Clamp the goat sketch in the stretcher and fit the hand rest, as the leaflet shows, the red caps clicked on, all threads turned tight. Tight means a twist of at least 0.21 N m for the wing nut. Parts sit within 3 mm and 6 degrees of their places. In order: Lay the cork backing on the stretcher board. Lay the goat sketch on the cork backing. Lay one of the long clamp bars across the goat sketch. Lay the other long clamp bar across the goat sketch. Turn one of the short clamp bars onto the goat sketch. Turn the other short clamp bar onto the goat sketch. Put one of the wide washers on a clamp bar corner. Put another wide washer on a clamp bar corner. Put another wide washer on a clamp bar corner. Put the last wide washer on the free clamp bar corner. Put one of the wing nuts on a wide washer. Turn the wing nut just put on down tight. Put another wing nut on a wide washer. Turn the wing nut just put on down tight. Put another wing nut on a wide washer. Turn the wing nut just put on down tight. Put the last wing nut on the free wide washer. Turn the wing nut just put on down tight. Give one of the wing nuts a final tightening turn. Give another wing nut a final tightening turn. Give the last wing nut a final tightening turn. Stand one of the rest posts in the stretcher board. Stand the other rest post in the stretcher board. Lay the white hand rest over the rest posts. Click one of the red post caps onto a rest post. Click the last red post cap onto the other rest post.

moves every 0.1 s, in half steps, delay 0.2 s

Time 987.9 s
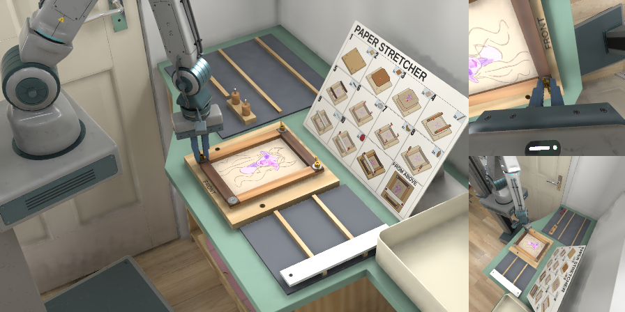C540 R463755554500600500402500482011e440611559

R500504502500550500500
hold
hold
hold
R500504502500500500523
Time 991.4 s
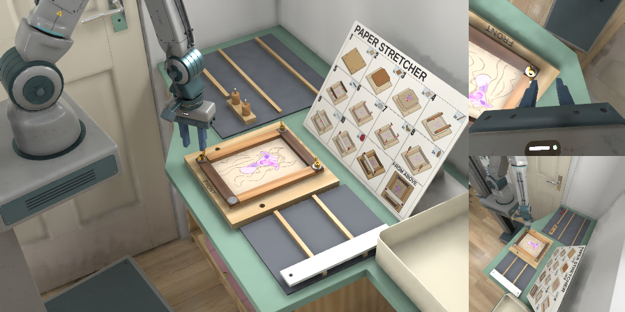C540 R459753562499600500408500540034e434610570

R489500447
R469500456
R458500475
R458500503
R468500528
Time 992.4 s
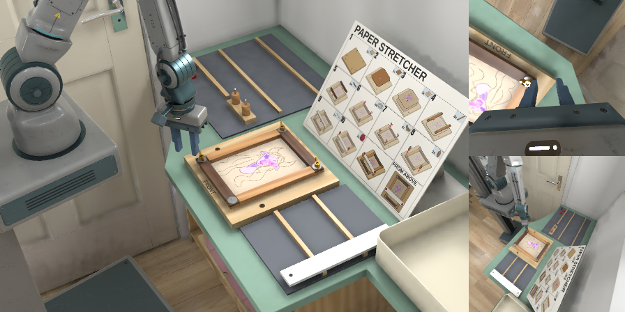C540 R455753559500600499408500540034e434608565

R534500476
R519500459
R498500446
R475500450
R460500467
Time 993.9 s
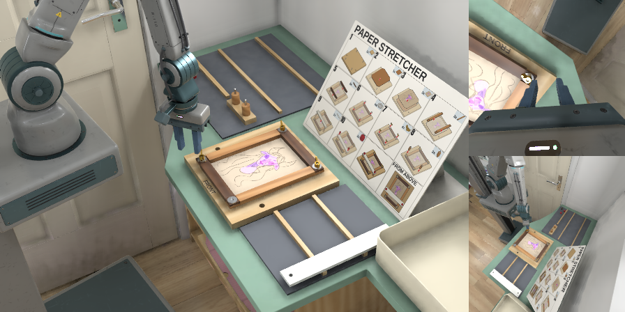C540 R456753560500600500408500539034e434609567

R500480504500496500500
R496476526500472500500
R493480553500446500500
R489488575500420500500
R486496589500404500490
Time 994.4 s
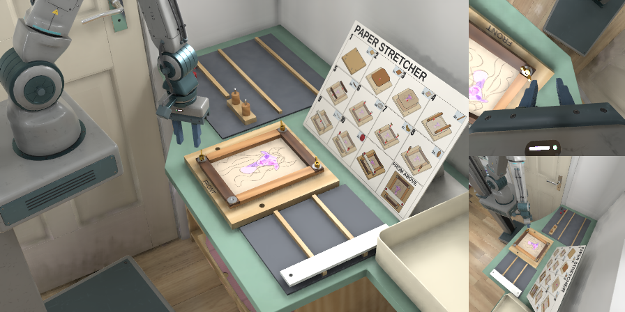C540 R455749563500600500404500527034e430607570

R484500597500396500500
R486500599500396500500
R486500599500396500500
R486500597502396500500
R486500597502396502500
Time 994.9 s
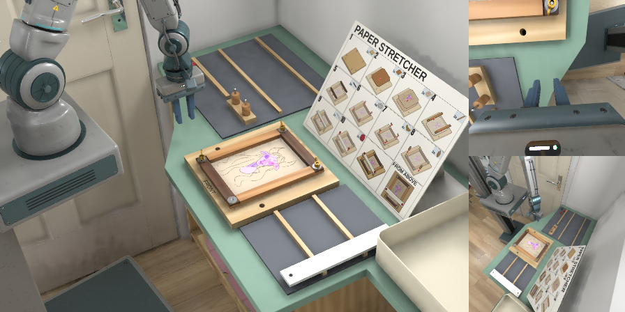C540 R452748587500600499417500444024e422607579

R486500597500396502500
R486500597500396500500
R486500597500398500500
R488500597502398500500
R486500597502396500500
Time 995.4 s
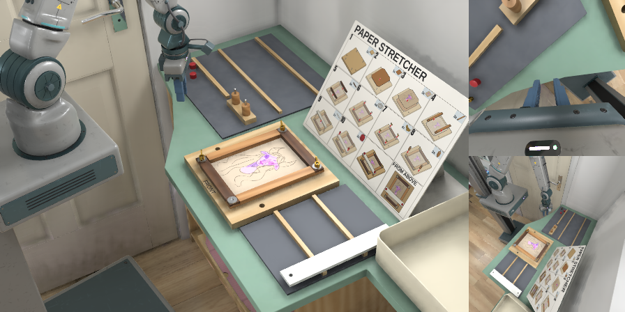C540 R448748612500600500497500400024e419610588

R486500597500396500500
R488498591500404500500
R492500559500438500500
hold
hold
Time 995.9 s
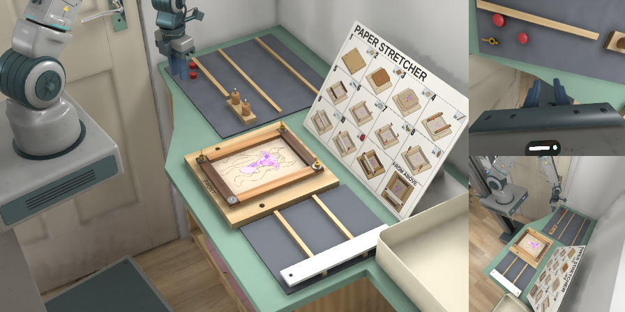C540 R444748635500600499572500430024e420615595

hold
hold
hold
R495498540500458500500
R489500579500416500500
R487502601500396502500
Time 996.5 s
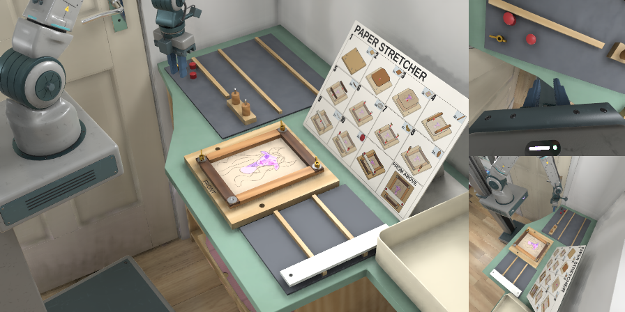C540 R444748638500600500579500438024e421616595

R486504597500396502500
R486510595500396500500
R488522591500404500500
R490538563500436500500
R496546526502470500500
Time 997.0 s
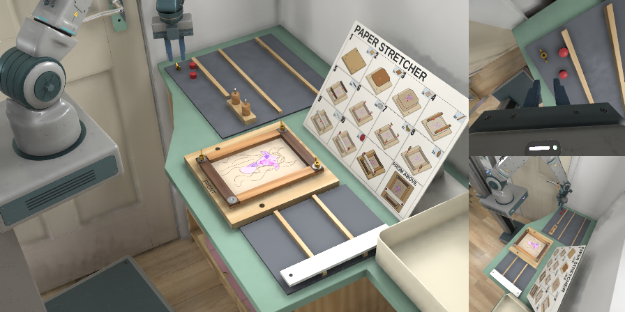C540 R441749660500600500598500518024e427626602

R498532504
hold
hold
R500500498
hold
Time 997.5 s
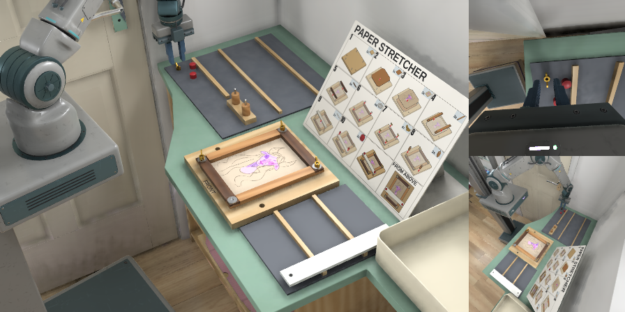C540 R439757669500600500588500547024e430635608

hold
R500514500
R502526500
R502532500
R500528500
hold
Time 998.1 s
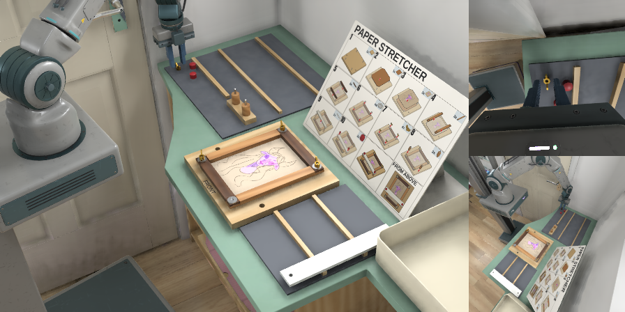C540 R439760669500600500589500547024e430637609

R500506500
hold
R500500500500500500476
hold
hold
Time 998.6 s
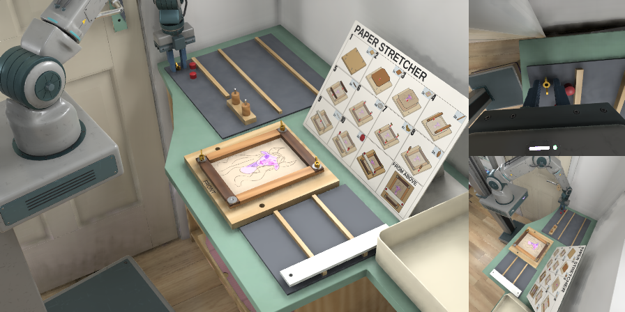C540 R439763669500600500589500546024e430639610

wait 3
R500488498
R500474498
R502450496
R505436484500506500500
R516444445500520500500
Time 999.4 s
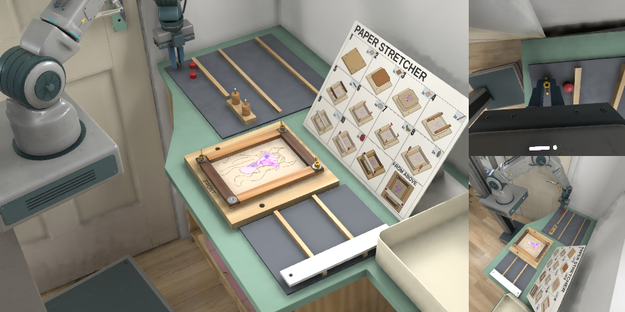C540 R439761669500600500589500546012e430638609

R526462402500534500500
R534480378500544500500
R536492371498546500500
R534500372498546502500
R534500374500546502500
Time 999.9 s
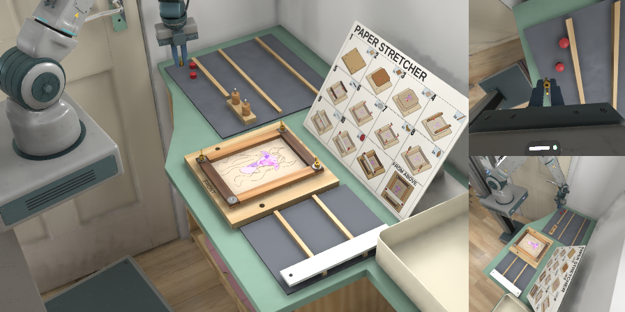C540 R444749652501600501596499527012e429623597

R536498371500546500500
R536498371498546500500
R534500374498546500500
R534500374500546500500
R536500371500546500500
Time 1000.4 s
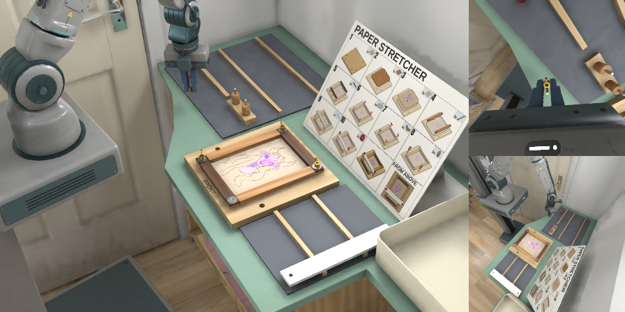C540 R455749615500600500598500481012e431614581

R536498371500546500500
R536498371498546500500
R534500374498546500500
R534500374500546500500
R536500373500546500500
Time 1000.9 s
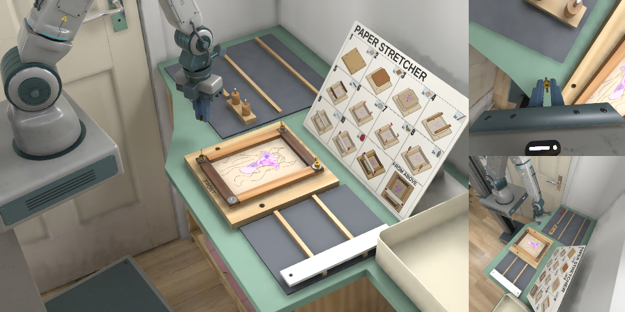C540 R464749582500600500582500443012e435609565

R534498372500546500500
R534500372498544500500
R534498374498546500500
R536500373500546500500
R536500373500546500500
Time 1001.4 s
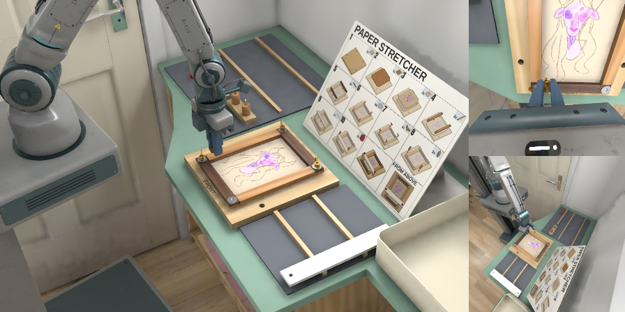C540 R472749552500600500556500417012e439609545

R532502380500544500500
R526508406498534498500
R518516435498522498500
R510514467500512500500
R503506490500504500500
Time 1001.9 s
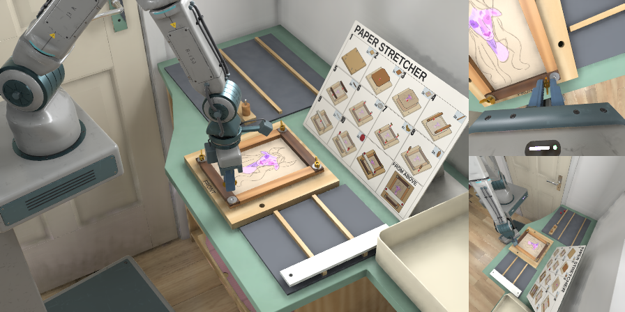C540 R481750522500600500520500402012e442612528

hold
hold
R498504502500502500500
R496512502500506500500
R496518502
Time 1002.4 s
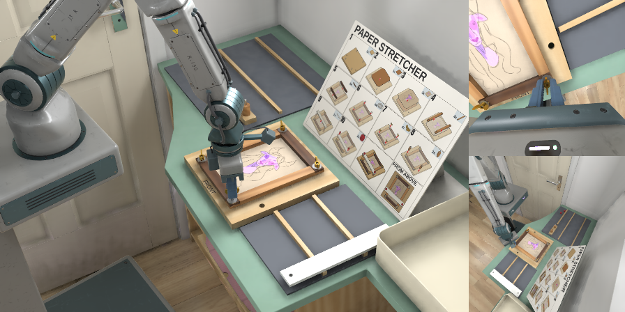C540 R482751518500600500515500401012e443614526

R498518502500506500500
R500510500500522500500
R500504502500546500500
R500502502500576500500
R500502502500598500500
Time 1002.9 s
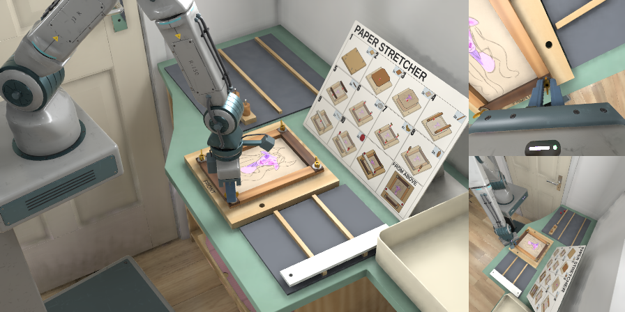C540 R482755518500600500507500400012e446616527

R502502502500610500500
R502502502500614500500
R502502502500614500500
R502502502500614500500
R502502502500614500500
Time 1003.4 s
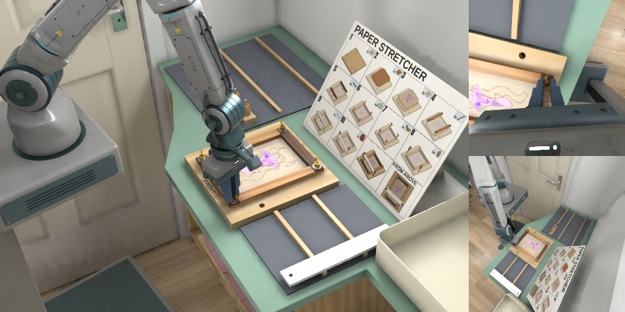C540 R482755518500600500423500436012e448616535

R502502502500610500500
R502502502500600500500
R502502502500582500500
R502502502500550500500
R500502502500520500500
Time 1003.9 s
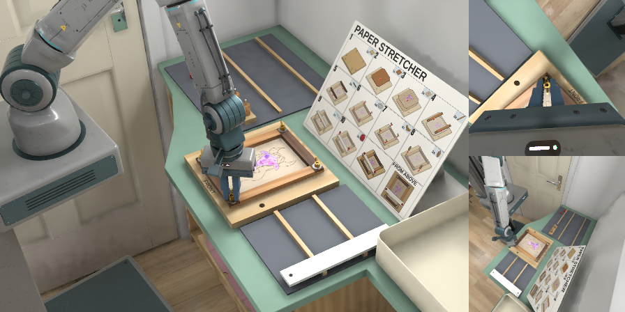C540 R482755518500600500401500517012e450619545

hold
hold
R500502502500500500522
hold
hold
hold
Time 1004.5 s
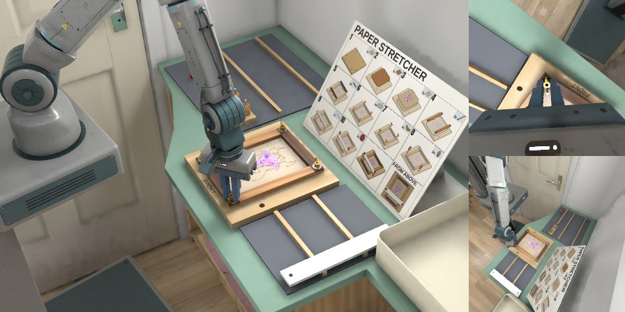C540 R482755518500600500408500539020e450619548

R498494500
R496484500
R488480493
R472488478
R462496476
